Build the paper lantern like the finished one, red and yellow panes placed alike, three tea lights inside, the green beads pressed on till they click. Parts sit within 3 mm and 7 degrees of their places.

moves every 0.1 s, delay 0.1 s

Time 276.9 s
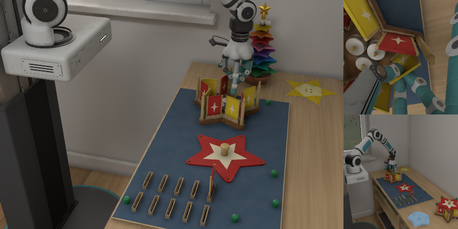C533 R557673575499600501599501512006t500491648i601467639m507509649r493510648l399467638e483543555

Rt500499500m501501500
Rt500497500m502502500r498502500
Rt500496500m502503500
Ri502499498m501502499r500501499l497499498
Rt500499499i506498495r501500499l493498495
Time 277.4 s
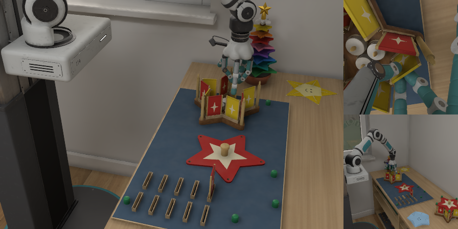C533 R557673575499600501599501512011t500487648i602467638m509511649r491511648l399467638e483543555

Ri508497493m499500498r501499499l492497494
Rt500497499i508498494m501502499r499502500l492498494
Rt500497500i506498495l494498495
Rm501502500
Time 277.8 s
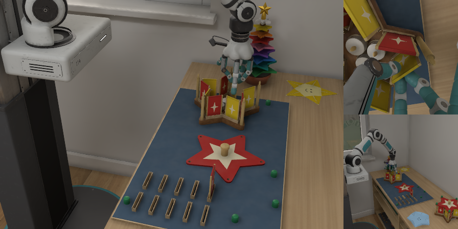C533 R557673575499600501599501512012t500486647i610464631m509512647r492511647l390464632e483543555

Rr499501500
hold
hold
R498489499500501499500
R498480499500502499500
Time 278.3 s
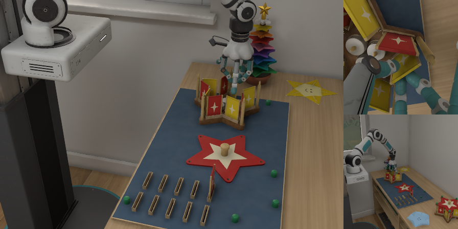C533 R557671575499600500599500511016t500484647i613463629m509513647r491513647l388463630e482542555

R499479499500507500500
R500485498500513501500
R502488495500516500500
R503489493500518500500
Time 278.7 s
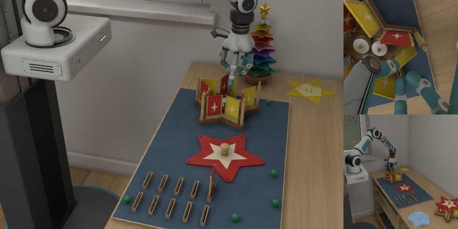C533 R558664574500600500600500495016t500484647i613463629m509513647r491513647l388463630e480539554

R503490491500518500500
R504492489500518500500
R504495488500518500500
R504497488500519500500
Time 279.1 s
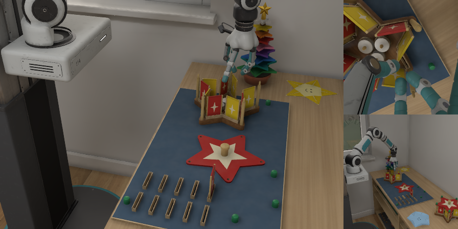C533 R560661570500600500595501468016t500484647i613463629m509513647r491513647l388463630e480538552

R505498488500519500500
R505498488500518500500
R505498488500518500500
R505499487500518500500
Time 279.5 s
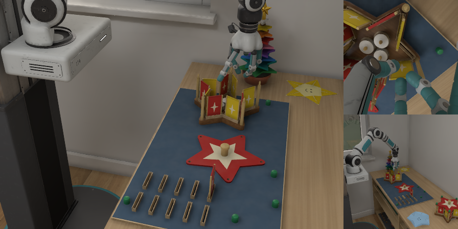C533 R562661565499600501582501443016t500484647i613463629m509513647r491513647l388463630e481539549

R505500487500518500500
R505500488499518500500
R505501488499518500500
R504503488500517500500
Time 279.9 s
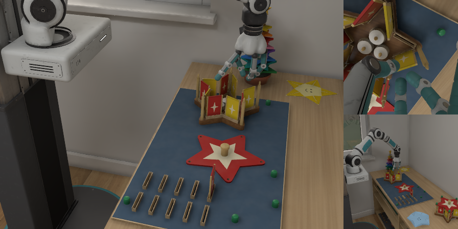C533 R565662560499600500564500423016t500484647i613463629m509513647r491513647l388463630e483540547

R503504491500515500500
R501503495500511499500
R500502498500506499500
R499500499
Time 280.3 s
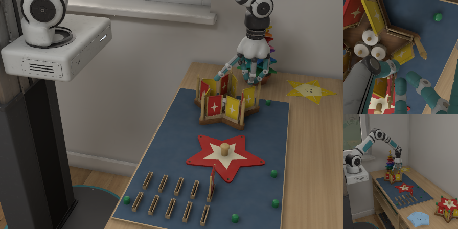C533 R566664558499600500550500413016t500484647i613463629m509513647r491513647l388463630e484542546

hold
hold
R499504499
R500510499
R500514499
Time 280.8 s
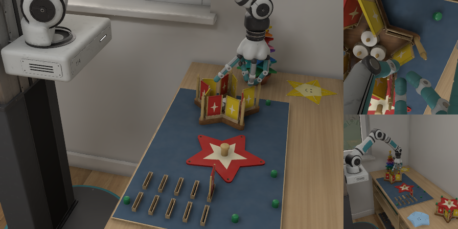C533 R566666558500600500550500413016t500484647i613463629m509513647r491513647l388463630e485543546

R499515499
R499512499
R499509499
R499505500
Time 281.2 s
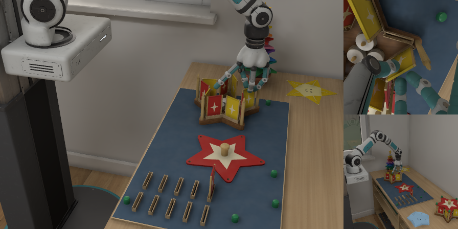C533 R567672558499600500550500413016t500484647i613463629m509513647r491513647l388463630e487546546

R498502500
hold
R499499499
Rt500502500m499498500r501498500
Rt500505500m497496500r503496500
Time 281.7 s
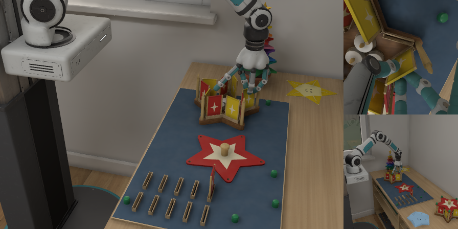C533 R567672558500600500550500413015t500484647i613463629m509513647r491513647l388463630e487547547

Rt500505500r503495500
Rt500506500m497495500r504495500
Rt500506500m496495500r504495500
Rt500505499m496495500r505494501
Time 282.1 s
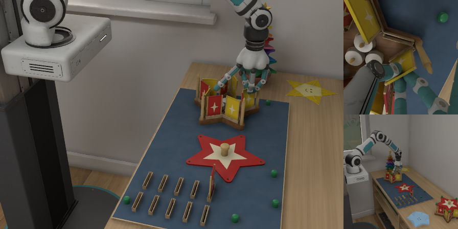C533 R567672558500600500550500413005t500490647i613463629m507509648r493508648l388463630e487547547

Rt500502499m495494501r504496501
Rt500504497i499501501m496496496r504496496l502501502
Ri497501503l504501504
Ri496501504l506502505
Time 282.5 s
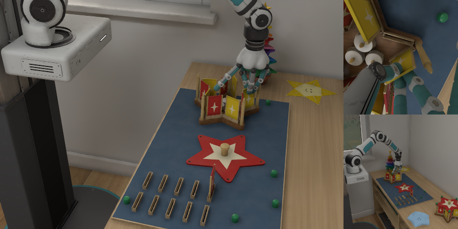C533 R567672558500600500550500413003t500491647i612464630m506507649r494507649l389464631e487547547

Ri496501504
hold
Rl504501503
Ri499501501l504501503
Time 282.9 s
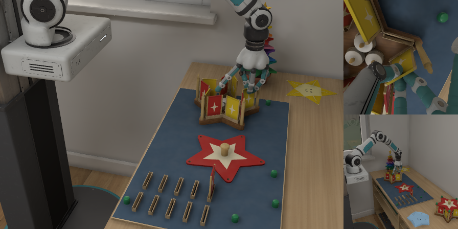C533 R567672558500600500550500413003t500491647i607465635m507508647r494508648l394466635e487547547

R499498499500502500500
R500498498500503500500l503501502
R500498497500504500500
R500498497500504500500
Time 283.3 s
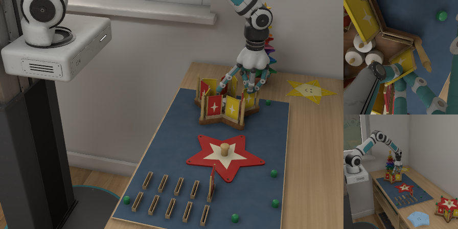C533 R567672557499600500547500412003t500491647i606466635m507508647r494508648l398467638e487547546

R500499498
R499500498
R499500499
hold
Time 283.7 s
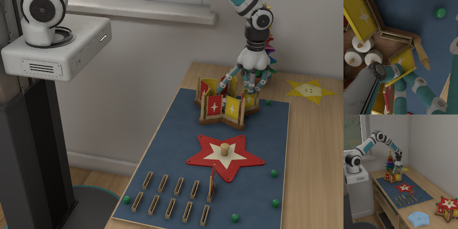C533 R567672557499600500545500411003t500491647i606466635m507508647r494508648l399467638e487547546

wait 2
Rt500502499i500499500m498498499r502498498
Rt500501500i501500500m500499500r500499500
Rt500499500m500501500r500501500
Rm500501500r500501500
Rt500499499m501501499r499501499
Rt500498500
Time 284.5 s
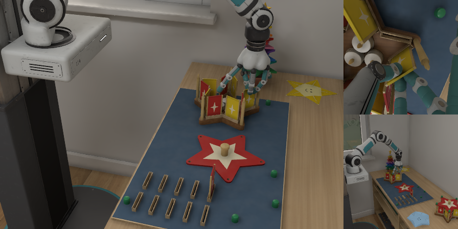C533 R567672557499600500545500411006t500490647i606466636m508509648r493509648l399467638e487547546

Rt500497500m501502500r499502500
Rm501502500r499502500
Rt500499500i504498497m500501500l495498496
Ri505498496r500500499l492497494
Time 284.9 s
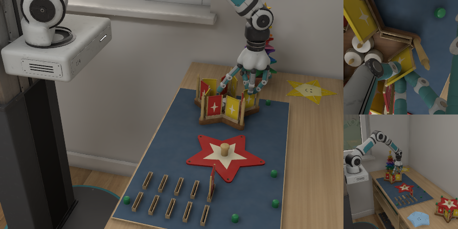C533 R567672557499600500545500411011t500487647i606466635m509511647r492511648l398467638e487547546

Rt500498500m501502499r499502499l491497493
Rt500497500i504498496l493498494
Rt500497500i503499497l496499496
hold
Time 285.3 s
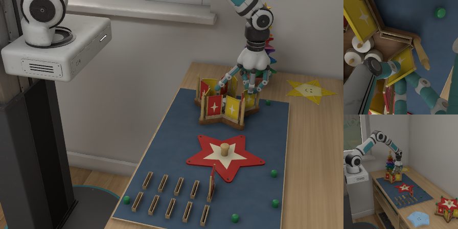C533 R567672557499600500545500411014t500485647i609464632m509512646r491512647l389464631e487547546

Ri504499496l498500498
hold
hold
hold
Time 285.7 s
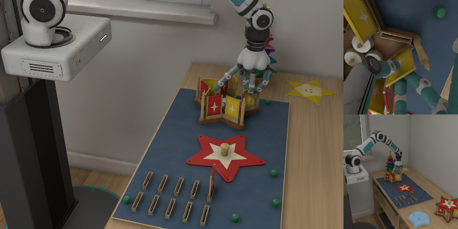C533 R567672557499600500545500411015t500484647i610464632m510512646r491513647l388464629e487547546

Ri503499497
R499493499
R498482499
R495474491500497500500i504499496
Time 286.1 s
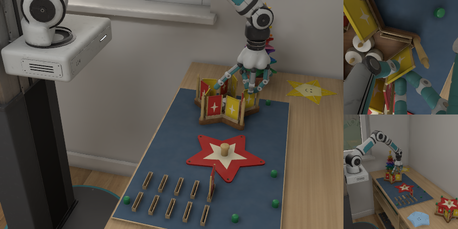C533 R567669557499600500545500411015t500484647i610464632m510512646r491513647l387464629e486545546

R490473476500493500500
R484478462500490500500
R481484454500489500500
R479489451500489500500
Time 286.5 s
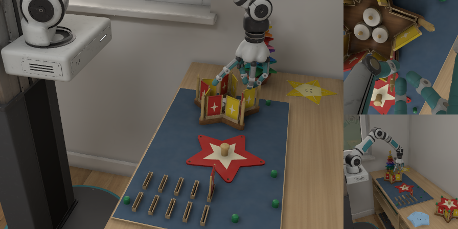C533 R561660542500600500556500417015t500484647i611464631m510512646r491513647l387464629e480536539

R479493449500488500500
R478495449500488500500
R478497449500488501500
R478497449500489501500
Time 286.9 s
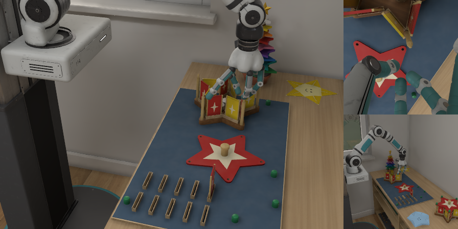C533 R553658521500600501570501429015t500484647i611464631m510512646r491513647l387464629e475530529

R479498449499489500500
R479499449499488500500
R478500449500488500500
R479500448500489500500
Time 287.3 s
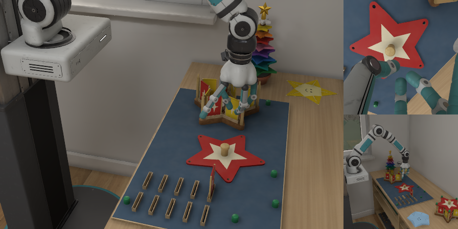C533 R544658499500600501581501442015t500484647i611464631m510512646r491513647l387464629e470528519

R478501448499489500500
R478503449499488500500
R479505450500488500500
R479508450500488500500
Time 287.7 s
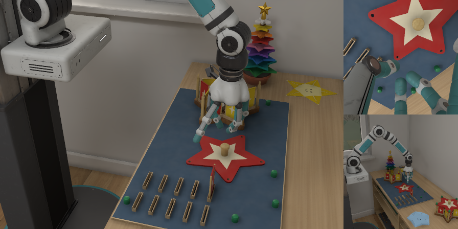C533 R535660477500600501590501457015t500484647i611464631m510512646r491513647l387464629e467528509

R479512451499488500500
R482517459499490500500
R488520472499492500500
R493516485499495500500
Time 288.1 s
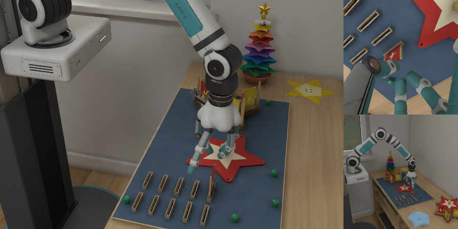C533 R528667460500600501596500471015t500484647i611464631m510512646r491513647l387464629e467533500

R497508495
R499501500500499500500
hold
hold
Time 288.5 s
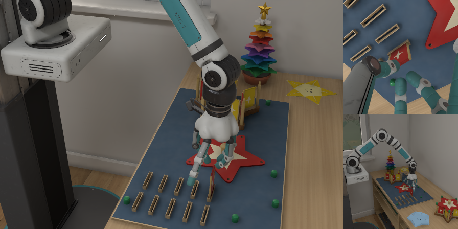C533 R527669458499600500597501474015t500484647i611464631m510512646r491513647l387464629e467535499

hold
hold
hold
R499499501
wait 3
R499504501
R499510502
